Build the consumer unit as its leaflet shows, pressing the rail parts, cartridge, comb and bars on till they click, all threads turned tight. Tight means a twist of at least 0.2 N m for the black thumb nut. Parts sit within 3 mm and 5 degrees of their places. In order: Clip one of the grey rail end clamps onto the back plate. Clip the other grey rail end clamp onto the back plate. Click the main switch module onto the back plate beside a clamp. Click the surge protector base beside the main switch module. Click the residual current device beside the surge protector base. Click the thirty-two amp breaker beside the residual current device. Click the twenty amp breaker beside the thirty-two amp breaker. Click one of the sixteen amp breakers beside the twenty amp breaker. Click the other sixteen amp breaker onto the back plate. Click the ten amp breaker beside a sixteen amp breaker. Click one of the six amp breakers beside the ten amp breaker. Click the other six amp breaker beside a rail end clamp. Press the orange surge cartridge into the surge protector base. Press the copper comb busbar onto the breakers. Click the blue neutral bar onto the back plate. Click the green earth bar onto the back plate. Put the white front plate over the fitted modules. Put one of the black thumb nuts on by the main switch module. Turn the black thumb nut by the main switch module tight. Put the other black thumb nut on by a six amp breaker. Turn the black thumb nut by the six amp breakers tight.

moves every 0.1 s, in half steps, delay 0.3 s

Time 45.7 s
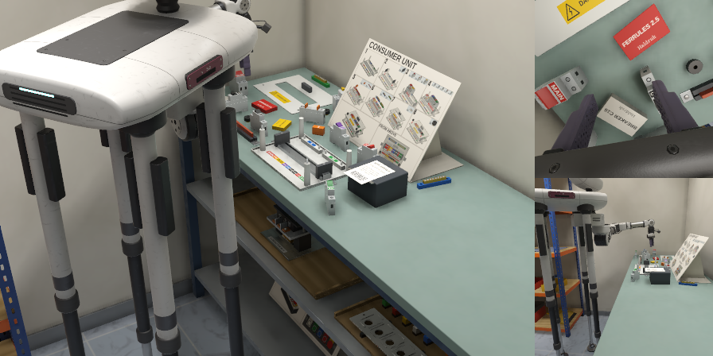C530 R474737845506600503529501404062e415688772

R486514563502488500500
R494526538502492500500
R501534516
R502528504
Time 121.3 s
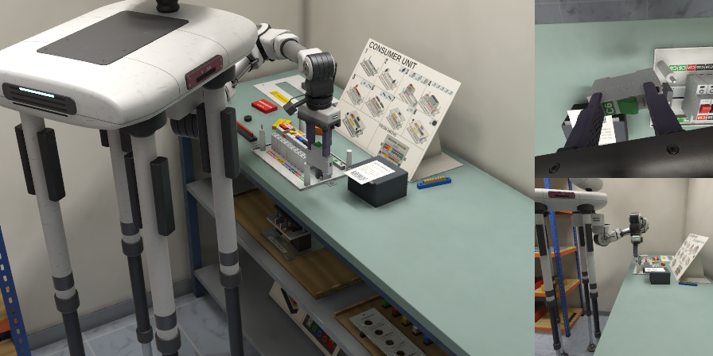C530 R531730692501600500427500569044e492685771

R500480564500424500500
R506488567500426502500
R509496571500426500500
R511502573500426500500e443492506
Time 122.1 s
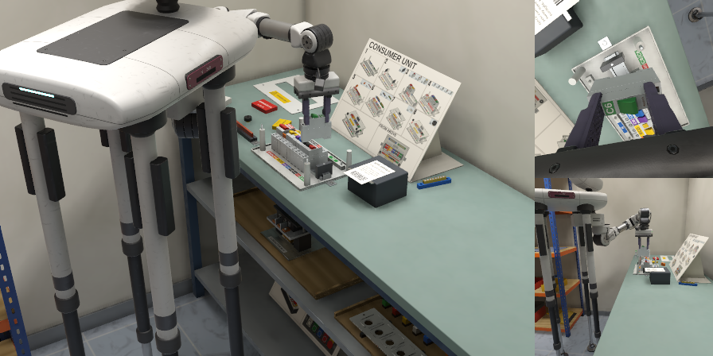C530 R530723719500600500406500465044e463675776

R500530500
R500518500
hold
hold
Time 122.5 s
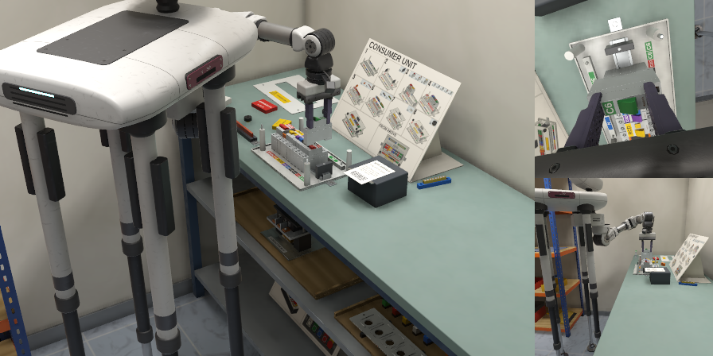C530 R532730725500600499415499447044e459676777

hold
R500514498
R502530496
R502538498
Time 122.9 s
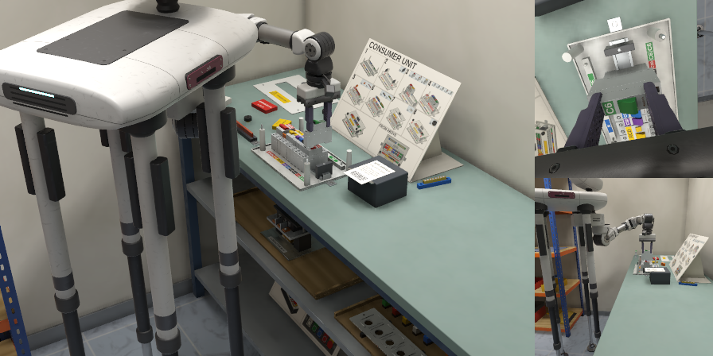C530 R532731725500600499415499448044e459677777

R500538500500498500500
R498546502
R498552502
R498554502
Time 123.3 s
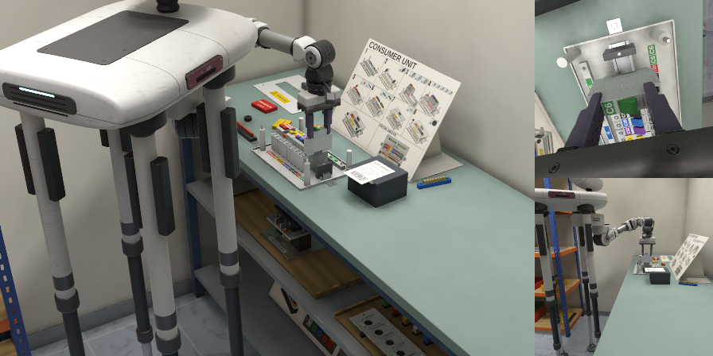C530 R532737724500600500415499448044e460679778

R500552502
R500540502
R500528500
R500522500
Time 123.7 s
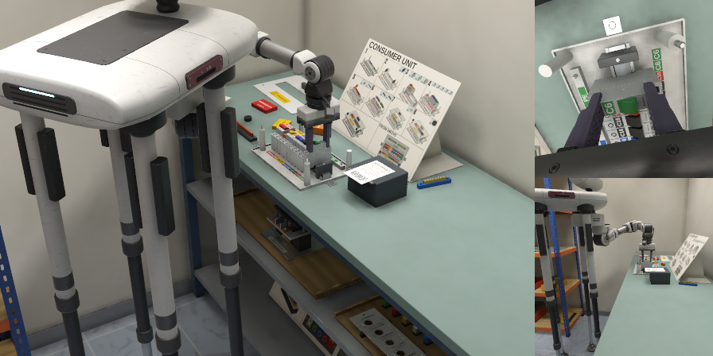C530 R532748724500600499415499447044e460683779

R500526500
R500528502500500500500
hold
R500512502
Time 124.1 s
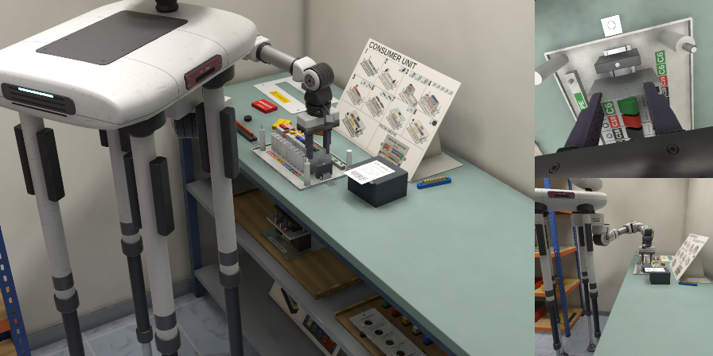C530 R532752724500600500415500447044e461686780

R500498502
R500494502
hold
hold
R500498502500500500513
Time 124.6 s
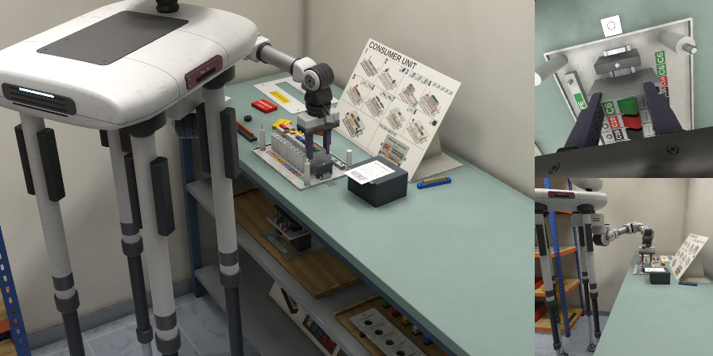C530 R532752724500600500415500447044e461686780

R500500502
hold
hold
hold
hold
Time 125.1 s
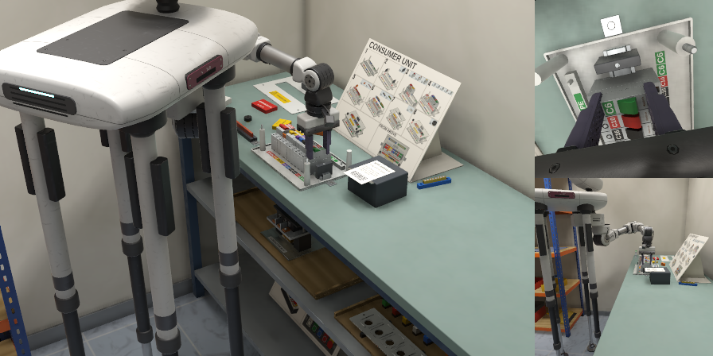C530 R532752724500600500415500447045e461686780

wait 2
R500478500500500500504
R496456502
R478452523500492500500
R457462547500484500500
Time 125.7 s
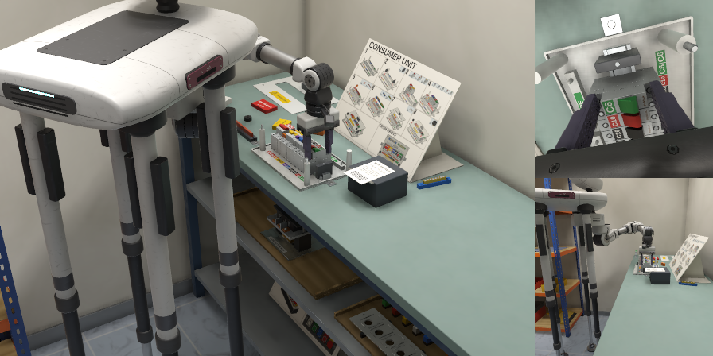C530 R532752725500600500415500447057e461686780

R433474570500474502500
R418484585500468502500
R414492591498462502500
R412494592498460504500
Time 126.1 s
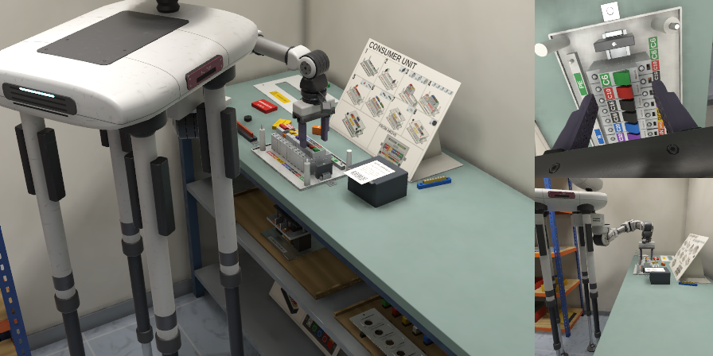C530 R527744730500600500418500442061e452682779

R412496592500460504500
R414496591502458504500e395510455
R414494591502456504500e407514454
R414494591500456504500e417506450
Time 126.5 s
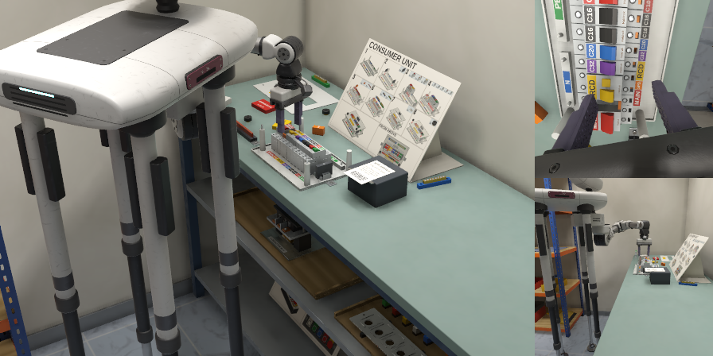C530 R509741748499600498436498423061e424683775

R414494591500456504500e429500451
R414494591502454504500
R414496591502454504500
R414496593502456504500
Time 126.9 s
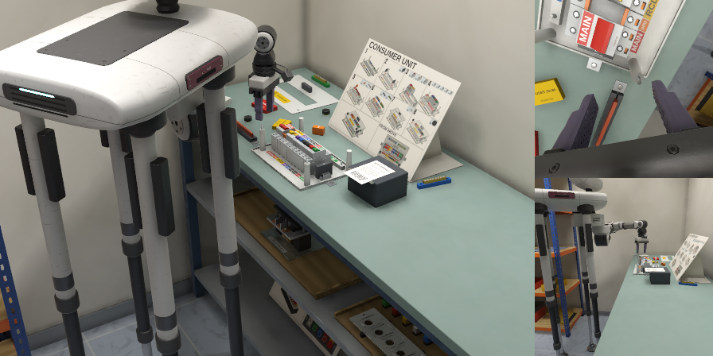C530 R491740767497600498463497407061e403686765

R416494593502456504500
R416494591502458504500
R414494591504458504500
R414494593504460504500
